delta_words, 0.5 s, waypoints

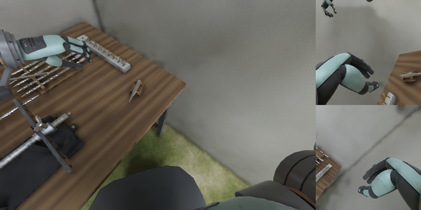R 143 -94 347, -24 94 25, -65 -34 68, 17, tips 12 25 105, 18 54 105, 3 54 105. L -183 252 265, 34 84 41, -79 50 -36, 18, tips 13 -24 104, 18 -55 105, 3 -55 105. Base. Camera 441, 6 87 48, 100 -6 0

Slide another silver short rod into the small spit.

R right 0 open 1t500500500m500500500 L left 112 down 37 away 12 tipnear 10 ccw 17 tipright 1 open 1t500500500i500500500m500500500 B500500500
